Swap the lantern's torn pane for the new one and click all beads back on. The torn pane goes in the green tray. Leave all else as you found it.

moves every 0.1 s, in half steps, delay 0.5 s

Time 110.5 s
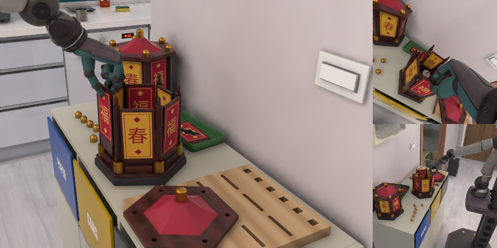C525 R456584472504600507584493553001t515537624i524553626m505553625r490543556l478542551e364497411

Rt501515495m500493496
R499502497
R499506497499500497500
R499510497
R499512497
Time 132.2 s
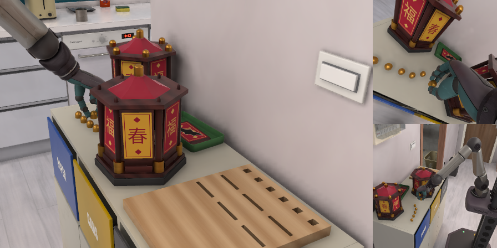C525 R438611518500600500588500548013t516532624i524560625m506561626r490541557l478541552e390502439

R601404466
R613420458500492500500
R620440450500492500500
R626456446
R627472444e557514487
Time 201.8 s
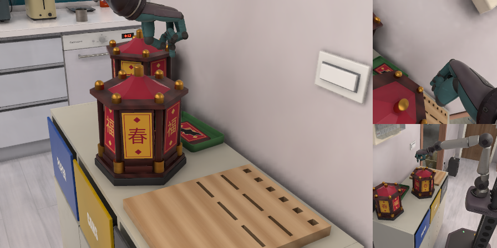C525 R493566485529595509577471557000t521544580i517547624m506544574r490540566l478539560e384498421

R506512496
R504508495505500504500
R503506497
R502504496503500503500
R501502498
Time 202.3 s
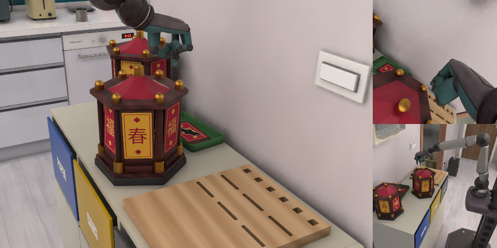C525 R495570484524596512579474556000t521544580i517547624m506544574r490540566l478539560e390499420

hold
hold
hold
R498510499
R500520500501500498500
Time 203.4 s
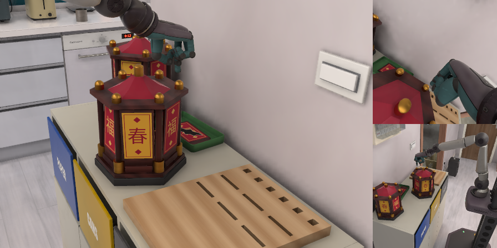C525 R496574485521597515579474555000t521544580i517547624m506544574r490540566l478539560e393499419

R497518497
R497522497
R497528497
R497530497
R497530497498500504500i500502501
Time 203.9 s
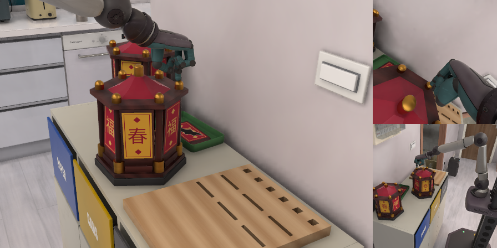C525 R496578485522596515579473555000t521544580i517547624m506544574r490540566l478539560e394500419

R497530497
hold
Ri500501500
hold
Ri500499500
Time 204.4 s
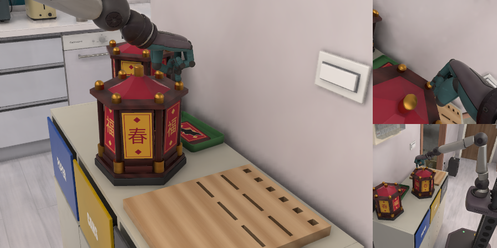C525 R496579484523596516579472554000t521544580i517548624m506544574r490540566l478539560e395500419

R498528499
R498516499i500497499
R498500499i500499500
R498486499
R497472503
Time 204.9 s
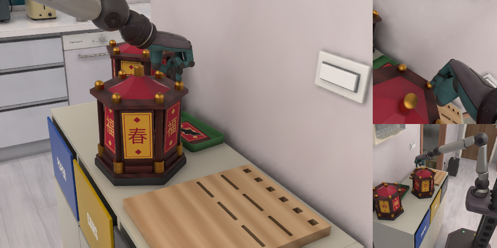C525 R496578484524596516579471554000t521544580i517549625m506544574r490540566l478539560e395500419

R485466520
R470470542
R451482571
R439490590
R439498590
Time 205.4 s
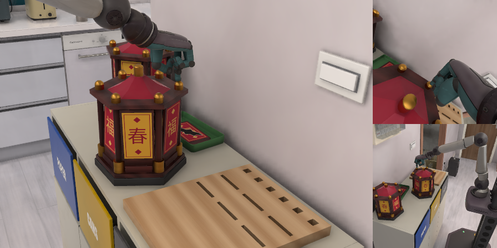C525 R495578485521597515579474555000t521544580i517547624m506544574r490540566l478539560e394500419

R450502574
R467512549
R481520525
R490524509
R496522500
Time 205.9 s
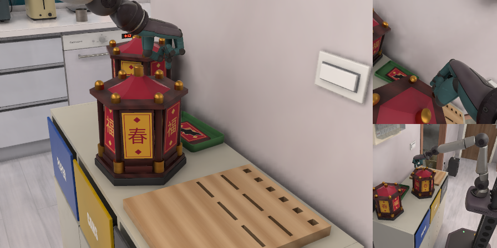C525 R486574499521597515579474555000t521544580i517547624m506544574r490540566l478539560e389499425

R496518498
R499518497
R498518495
R498522495
R498526495
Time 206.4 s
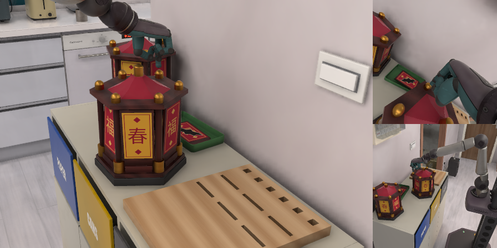C525 R483577504521597515579474555000t521544580i517547624m506544574r490540566l478539560e388499429

R498530495i500501500
hold
Ri500503501
hold
Ri499503501
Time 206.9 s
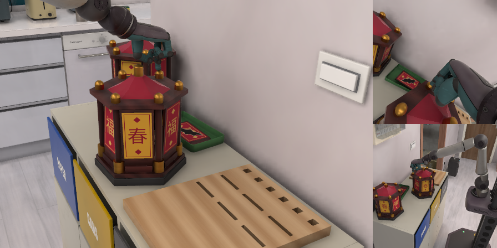C525 R483579504522596516579472554000t521544580i517547624m506544574r490540566l478539560e388499429

hold
hold
hold
R502514496
R502498496
R499480497
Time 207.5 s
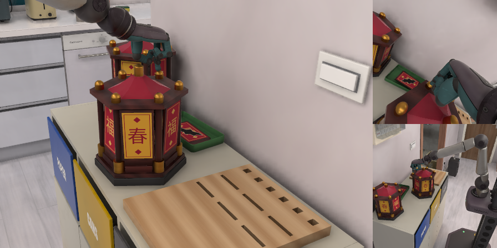C525 R483579504523596517579472554000t521544580i517548625m506544574r490540566l478539560e388499429

R493466497i500501500
R463464495
R428472492i500501500
R395486491i500502501
R382494492i500502501
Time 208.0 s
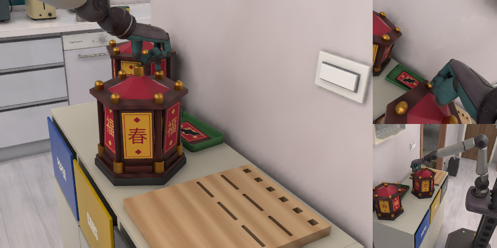C525 R483578504522596515579474555000t521544580i517548625m506544574r490540566l478539560e388499429

R397504492
R425512493
R457520495
R479524498
R490524498
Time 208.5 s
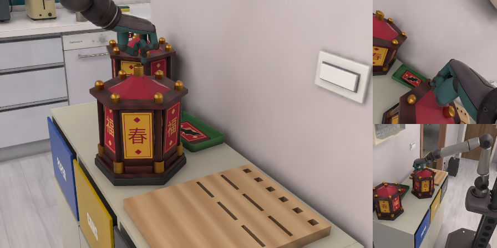C525 R470574503522596515579474555000t521544580i518547624m506544574r490540566l478539560e378497422

R497522497
R497520497
R499520497
R497524497
R500528496i500499500
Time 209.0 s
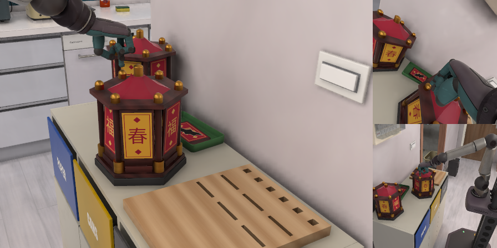C525 R460577502522597515579474555000t521544580i518548625m506544574r490540566l478539560e374497419

R500528496
Ri500498499
hold
Ri499500500
hold
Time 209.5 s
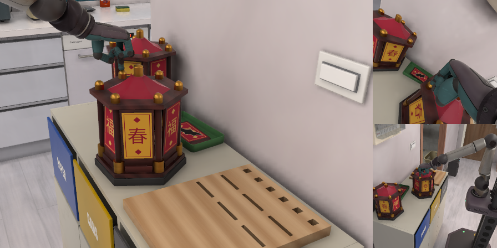C525 R459579502522596516579472555000t521544580i517549625m506544574r490540566l478539560e374497419

hold
hold
R502510496
R502494496
R502478494
R498466488
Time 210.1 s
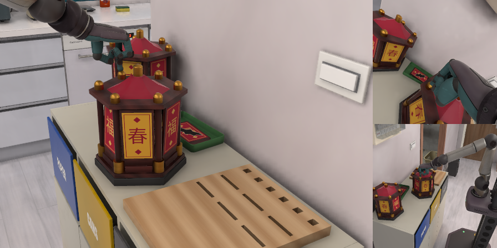C525 R459579502523596517579472555000t521544580i517548625m506544574r490540566l478539560e374497419

R484464465
R470474438i500501500
R453488409
R448496396
R453504405i500502501
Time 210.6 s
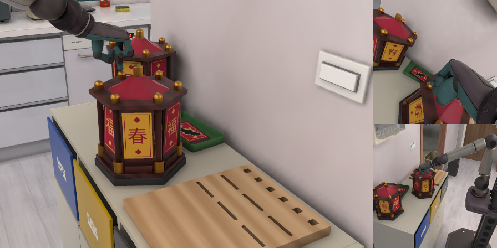C525 R460577502522597515579474555000t521544580i517547624m506544574r490540566l478539560e374497418

R463510426i500502501
R479518457
R489524478
R495526491
R497524497
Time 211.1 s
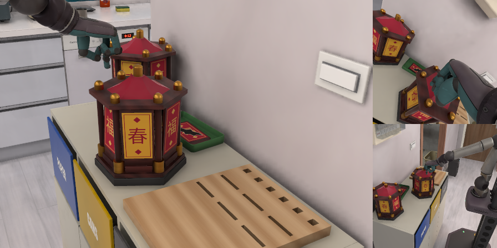C525 R452574487522596515579474555000t521544580i518546624m506544574r490540566l478539560e365497402

R499520497
R499518497
R500522496
R500526496i499500500
hold
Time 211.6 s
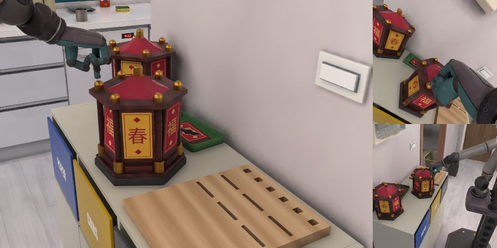C525 R449578482522597515579474555000t521544580i518548625m506544574r490540566l478539560e362498398

hold
R502524496
Ri500498499
hold
Ri500498499
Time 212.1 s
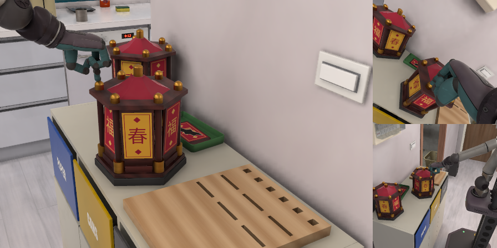C525 R449579482523596516579472555000t521544580i517549625m506544574r490540566l478539560e362498399

R502520496i500497499
R502502496i501496499
R502480496i501495498
R499458491495500507500i500497499
R495440487493500512500
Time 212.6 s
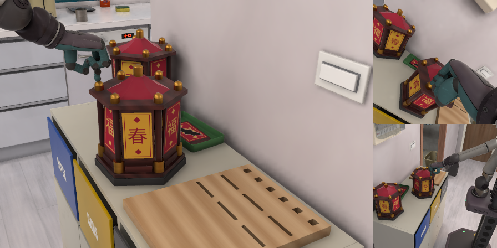C525 R449578482523596517579472555000t521544580i517549625m506544574r490540566l478539560e362498399

R486438477486500523500i500502501
R478448469479500530500i500502501
R473456465474500537500
R470460464472498541500
R468462463472498542500
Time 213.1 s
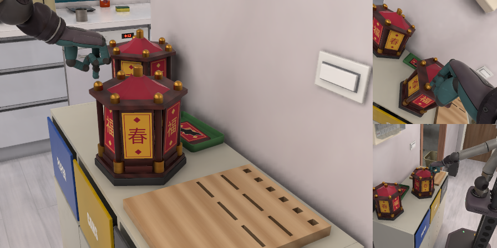C525 R449573480519597513580477555000t521544580i517546624m506544574r490540566l478539560e362499396

R469464461472498542500
R470466462472500541500
R474468463476500538500
R480476475482500527500
R489486485
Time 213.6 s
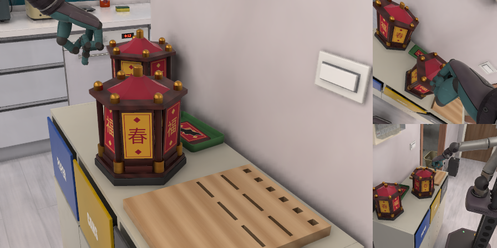C525 R444565474498600498582503557000t521544580i518547624m506544574r490540566l478539560e364499393

hold
hold
R499500497499500502500
hold
hold
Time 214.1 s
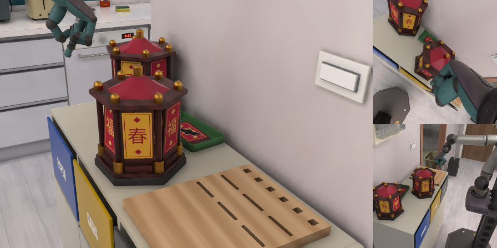C525 R438560468476596484579529554000t521544580i518547624m506544574r490540566l478539560e366498398

hold
Rt500500508i499509503m500500504r500500501
Rt498492529i499528504m499502520r500499513l501498505
Rt496468542i498545502m498522541r499507537l500500526
Rt495449532i503543499m498555543r497544552l497525546
Rt496456513i502533495m499552527r498561539l493555539
Rt498474499i502518496m500534507r499550515l494557515
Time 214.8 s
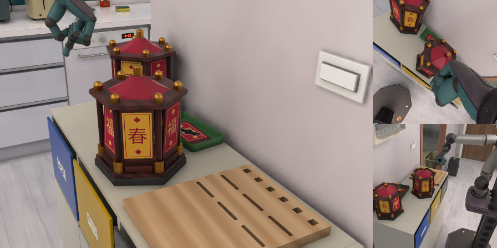C525 R438560467475595483578531554000t521544581i518548624m506543575r490540566l478539560e366498398

Rt499489498i503508498m500516500r500526500l499534497
Rr500512498l501514495
Rm500505500l500509496
hold
hold
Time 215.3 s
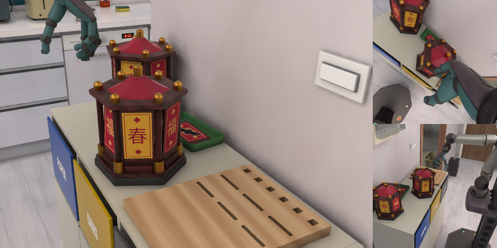C525 R438560467475595483578531554088t515495625i518600626m504595626r488589624l473578611e366498398

hold
Rl500502499
hold
hold
hold
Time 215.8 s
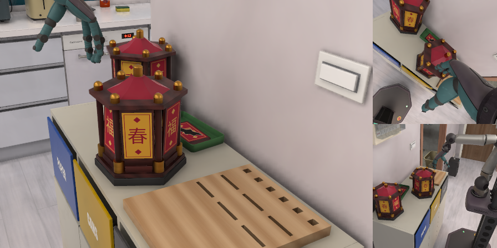C525 R438560467475595483578531554096t515487623i521605625m504606626r488606622l472603603e366498398

hold
hold
hold
hold
hold
hold
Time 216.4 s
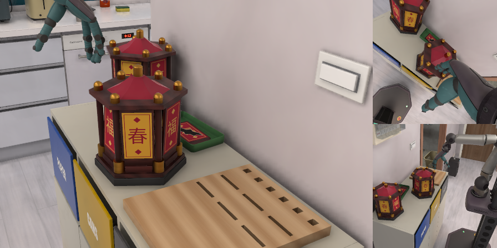C525 R438560467475595483578531554096t515487623i521605625m504606626r488607622l472604602e366498398

hold
hold
hold
hold
hold
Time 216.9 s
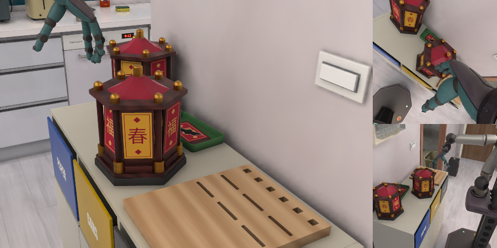C525 R438560467475595483578531554096t515487623i521605625m504606626r488607622l472604602e366498398

done
